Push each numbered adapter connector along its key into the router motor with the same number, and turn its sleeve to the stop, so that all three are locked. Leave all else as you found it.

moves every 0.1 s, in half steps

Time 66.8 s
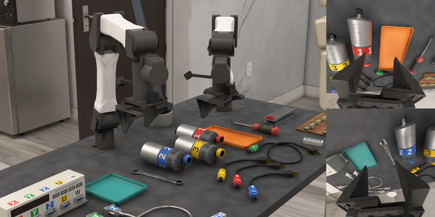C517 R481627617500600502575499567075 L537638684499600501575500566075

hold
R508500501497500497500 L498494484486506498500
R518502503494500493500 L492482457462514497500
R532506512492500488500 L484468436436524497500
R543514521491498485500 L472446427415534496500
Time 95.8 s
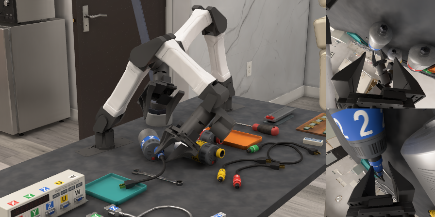C517 R497654631432567470566573516040 L491634676500559419588538528075

R531472520480504465500 L632446552498410504500
R537460527479504456500 L637482556494410499500
R537456535488504451500 L634500557486414496500
R522454544503506453500 L612518548483428495500
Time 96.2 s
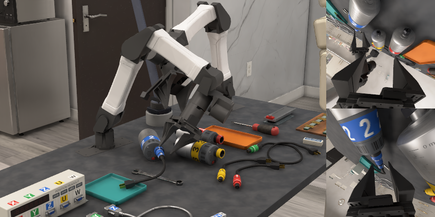C517 R500648635445576464578562510040 L507631683530558424570540559075

R498450556520508458500 L581540535483446495500
R481450564532508461500 L549552519487466494500
R472450571540508463500 L523558508491484496500
R475460570544504464500 L510554502497492497500
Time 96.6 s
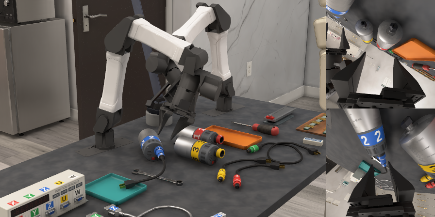C517 R499641642460588474589544512040 L515637686544554428561541568075

R481474566543502462500 L506544502500498496500
R486486564541498459500 L502528501
R488496563539496454500
R493502558535494450500 L502510501499500497500
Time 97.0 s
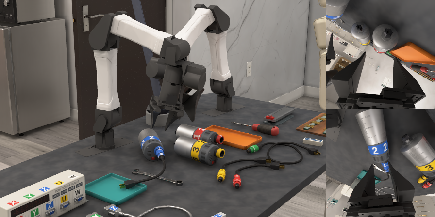C517 R495638650476597491595525516040 L515641687544554429561540568075

R493508556529492447500 L502510501
R492518549524492454500
R492530540518494462500
R491536527514496478500
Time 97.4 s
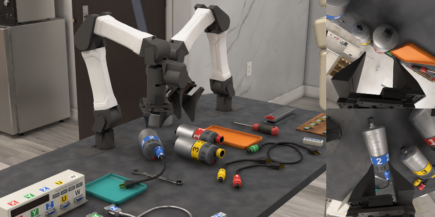C517 R491640657495600501598505519040 L515641686544554428561541568075

R492538518512498492500
R496530509
R500520504504500500500
hold
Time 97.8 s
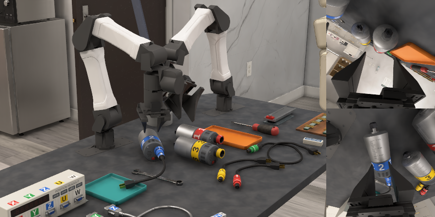C517 R490644658496600505598503519040 L515641686544554428561541568075

hold
R502508501503500499535
hold
hold
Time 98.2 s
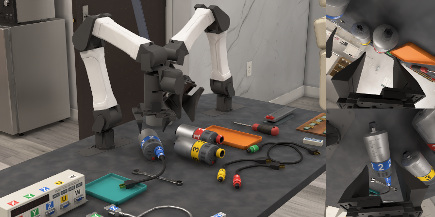C517 R490644658496600504598503519075 L515641686544554428561541568075

hold
hold
R504514500502502496500
R512524497498506490500
R515542496
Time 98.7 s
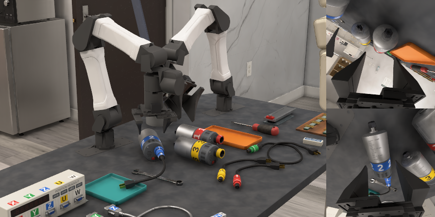C517 R490646658497600504598502519075 L515641686544554428561540568075

R512558497499506493500
R512564498500506496500
R509566499501506498500
R504560502502504501500
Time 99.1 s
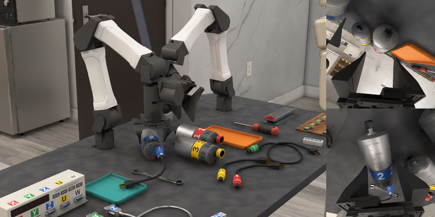C517 R490654659497600505598503518075 L515641686544554428561540568075

R498548506504504502500
R496534505
hold
hold
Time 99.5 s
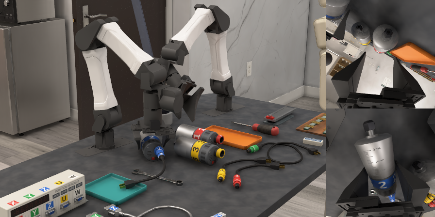C517 R489658659495600505598504517075 L515641686544554428561540568075

R502508501503502499500
hold
R501506503504502502460
R500506504502502501460
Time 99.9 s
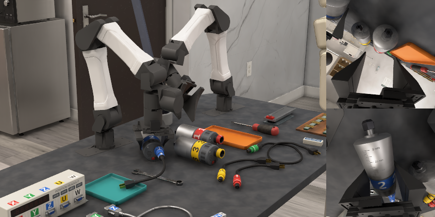C517 R489658659495600505598504517065 L515641686544554428561540568075

R501506503503502499460
R501506503503502499490
R501506503503504499490
R501490507505502498490
R500464511
R497436518510502498500
R491410527512502498500
R490384524514494497500
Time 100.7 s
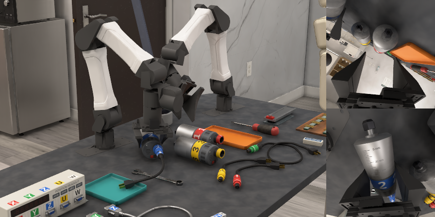C517 R488655660493599507598506517065 L515641687544554429561540568075

R491370516513484495500
R500376485510460491500
R509396443503432488500
R518420403499412487500
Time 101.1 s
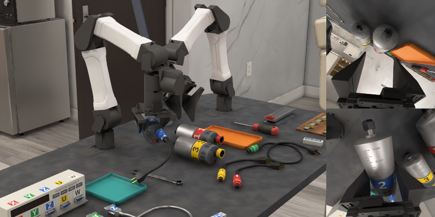C517 R489641656495600507595503532065 L515641687544554429561540568075

R525448371498400488500
R525476365496404489500
R521502374495416491500
R518522403494438493500
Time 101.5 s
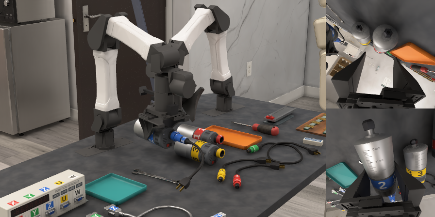C517 R493642638495600505576500565065 L515641687544554429561540568075

R515538435495462496500
R513540460495480496500
R508540477
R500544489497496497500
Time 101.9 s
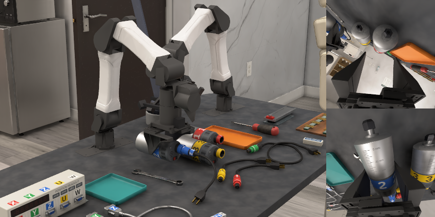C517 R496650632496600504568500573065 L515641687544554429561540568075

R493548497
R492550499501500503500
R494548498501500503500
R498534495
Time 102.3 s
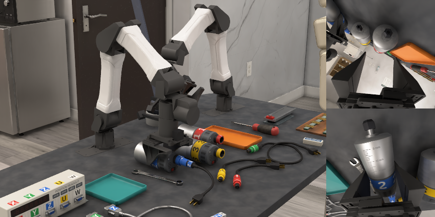C517 R494658633494600506568500573065 L515641687544554429561540568075

hold
hold
R498520495500500500510
hold
hold
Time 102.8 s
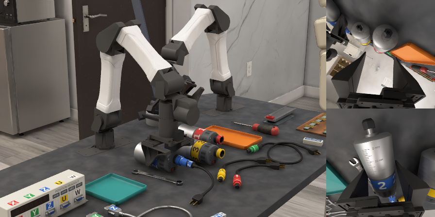C517 R495659633495600505568500573075 L515641687544554429561540568075

hold
R494504499
R487476510505498504500
R482440516506496507500
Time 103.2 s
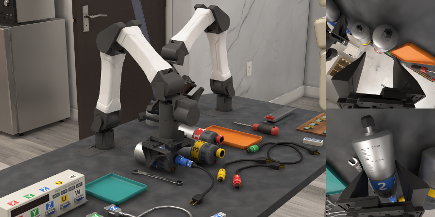C517 R495660632495600505568500573075 L515641687544554429561540568075

R487402520509486504500
R504376511510472498500
R536390487511448485500
R562428472516422478500
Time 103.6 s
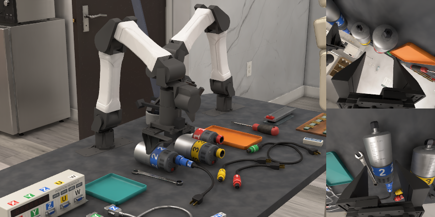C517 R496647632495600506562498578075 L515641687544554429561540568075

R578468464517404475500
R588500462517394475500
R591512461515392474500
R595510460513390471500
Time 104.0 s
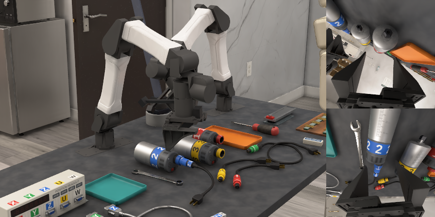C517 R508643626503599511524489596075 L515641687544554429561540568075

R602506455510392467500
R605510453507392464500
R606514452501392461500
R604516451498392460500
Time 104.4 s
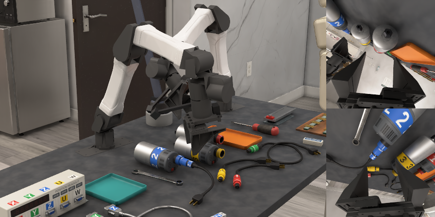C517 R522643618512598516476488596075 L515641687544554429561540568075

R605516443493392456500
R607514437489394454500
R603516442490394452500
R597522450493394456500
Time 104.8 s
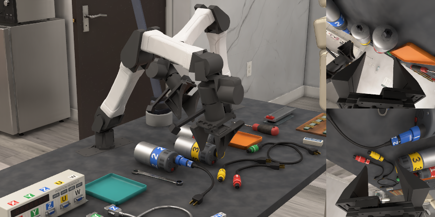C517 R535644609522596520435499576075 L515641687544554429561540568075

R593536451494398458500
R587550448496408463500
R569566456497428472500
R550566465497452481500
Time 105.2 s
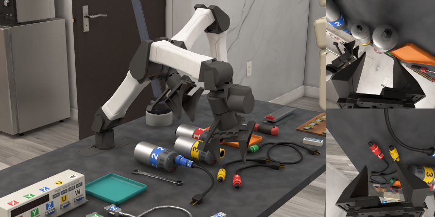C517 R549649601529592526411516543075 L515641687544554429561540568075

R526538481497472488500
R516506487496488489500
R516484487
R513480490496498489500
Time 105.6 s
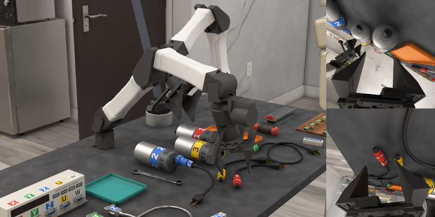C517 R551654600528592529408518533075 L515641687544554429561540568075

hold
R510482491
R509488493499500493462
R503512497509504499500
R501532498517508505500
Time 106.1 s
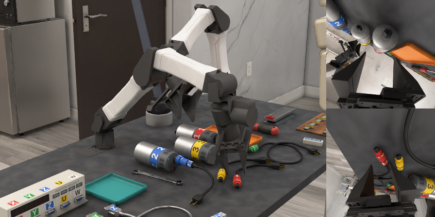C517 R551654599529591529408519533037 L515641687544554429561540568075

R507534490513508501500
R509536484508508497500
hold
R499522497
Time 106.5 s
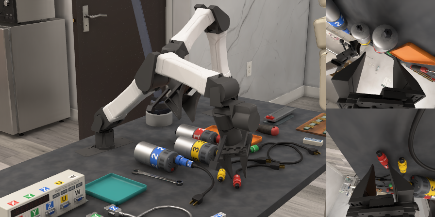C517 R552656597530590530409519536037 L515641687544554429561540568075

hold
R500516500503504499500
hold
hold
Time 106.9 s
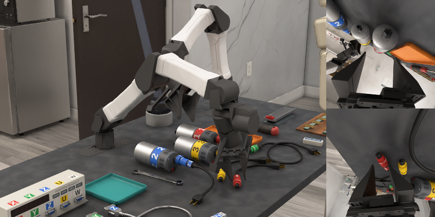C517 R552658598530590530409519536037 L515641687544554429561540568075

R504490502495494496500
R506480507491484496500
R500500515495482502500
R493524517501486507500
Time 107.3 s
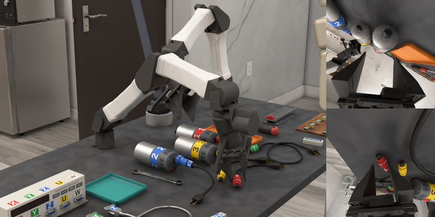C517 R553659598530591530407519532037 L515641687544554429561540568075

R490540518506492511500
R491552516509496515500
R489556515509498515500
hold
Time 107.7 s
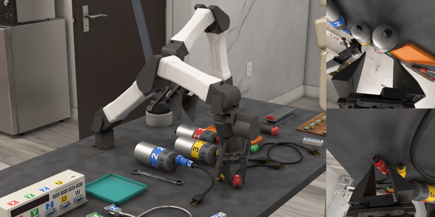C517 R552662599527591533406516531037 L515641687544554429561540568075

hold
R494534508505498509463
hold
R497534507503498508500
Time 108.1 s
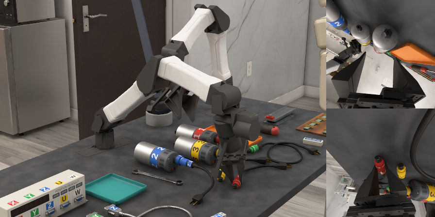C517 R552662599526591533406516531021 L515641687544554429561540568075

hold
R497526507
R499500506500502504500
R499468508496508500500
R491420511494522499500
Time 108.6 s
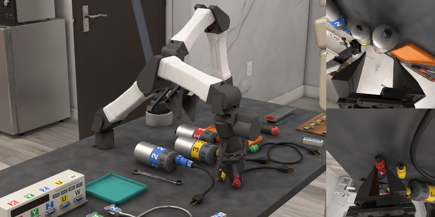C517 R552662600527591533407516532021 L515641687544554429561540568075

R480374517491538501500
R477344529489560504500
R484336537483578508500
R491378557487592516500
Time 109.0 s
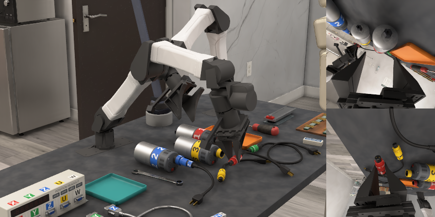C517 R550643603532592521416518552021 L515641687544554429561540568075

R498436575492600525500
R502484586498606530500
R504504587497608527500
R506500583495610522500
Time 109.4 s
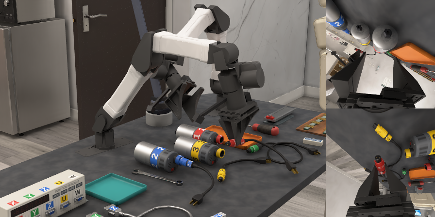C517 R551639617525597508442508581021 L515641687544554429561540568075

R509492580489612515500
R514486578486614507500
R521486579483614499500 L500508500
R521488579482614492500 L489514495500500500500
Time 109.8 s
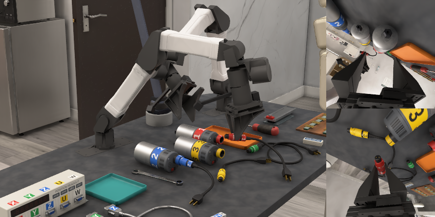C517 R553640630518598494483509598021 L515641687544554429561540568075

R521488579480612487500 L478522491500500504500
R520486576479612482500 L481538490503500503500
R524480576478610475500 L484550487504500502500
R534476573477604466500 L485554485504500502500
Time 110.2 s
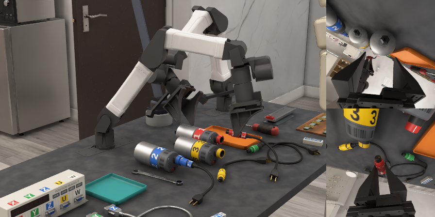C517 R556642643514597479527516595021 L514645686545555430561538569075

R540484569480594461500 L487554484
R533514555482574466500 L488554486502500501500
R521544537487554475500 L491552490
R496558524493536486500 L495548496504500500500
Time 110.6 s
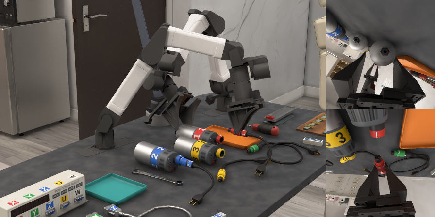C517 R558646653514594469556518581021 L513651684545555429561539569075

R480552517495524496500 L500542500505500498500
R483526510 L501534503
R497496503 L503526503505500498500
L503522503
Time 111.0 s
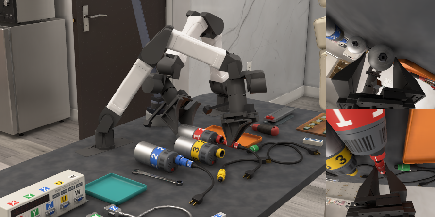C517 R553655655508595469561520577021 L513653683545555430561538569075

hold
hold
hold
hold
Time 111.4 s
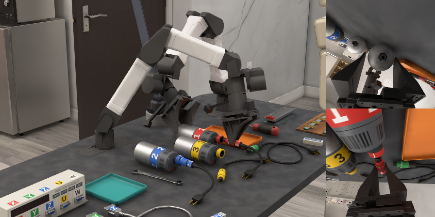C517 R554654655511594468562519576021 L513653683545555430561538569075

R504484500496502494500 L503520503505500498460
R496496500495502502500 L503520503504500500460
R488508502494502508500 L503520503504500500460
R488512503493502512500 L503518503503500499490
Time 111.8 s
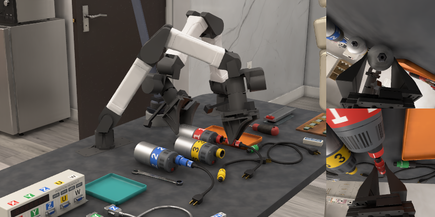C517 R554654655510594467562520576021 L513653684545555430561538570065

R490512509492502514500 L503518503504500500490
L503518503503500499490
hold
hold
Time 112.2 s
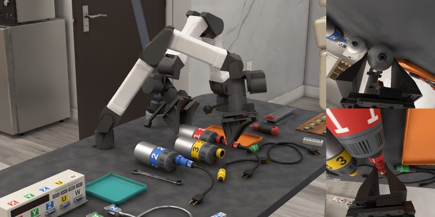C517 R553655656506594466561524576021 L513653684545555430561538570065

hold
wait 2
R503502497
R502504490497500503500
R501504483498500506500
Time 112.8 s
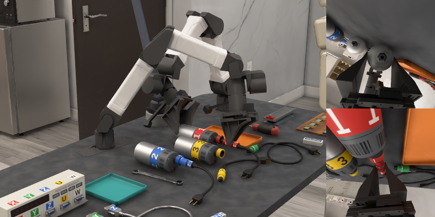C517 R553655656505594466561524575021 L513653684545555430561538569065

R504500486500498504500
R507494494501496503500
R510486502502496496500
R512478507501498492500
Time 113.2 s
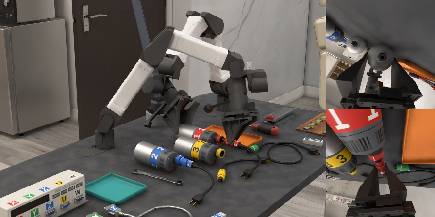C517 R553654655505594466561524576021 L513653684545555430561538569065

R511476509500498489500
R513472510498500488500
hold
R513472506
R511472505498500488500
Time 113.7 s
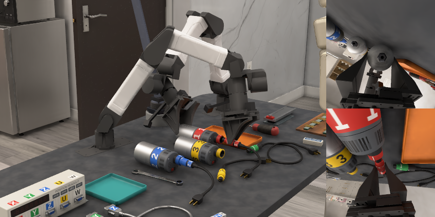C517 R553654656506594466560524576021 L513653684545555430561538569065

hold
hold
hold
hold
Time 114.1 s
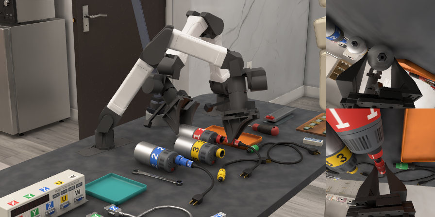C517 R554653656507594466561523576021 L513653684545555430561538569065

hold
R499482508499502493500
R488486512498502495500
R480488517498500499500
R473488521499500502500
hold
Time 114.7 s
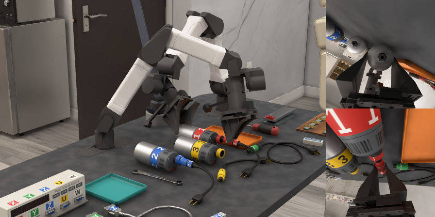C517 R553654656507593465561524575021 L513653684545555430561538569065

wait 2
R485496511504498506500
R487506505
R485514504506498511500
R482518507507496514500
R484510513508498508500
R487498520507498503500
R481494524
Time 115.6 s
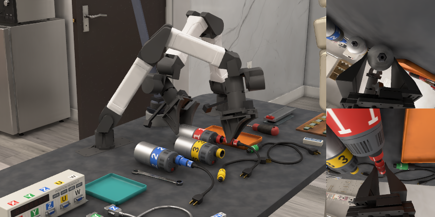C517 R553654656508593464561524575021 L513653684545555430561538569065

R474494526507498505500
R472494525
R475490524
hold
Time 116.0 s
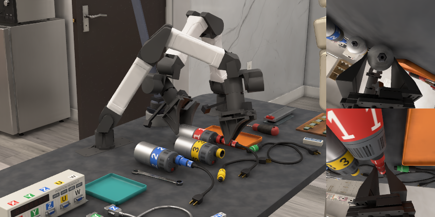C517 R551655657507593465561524576021 L513653684545555430561538570065

hold
R491488511504500502500
R496492500
R498502495504500506500
R498508490507498509500
R503502497506498507500
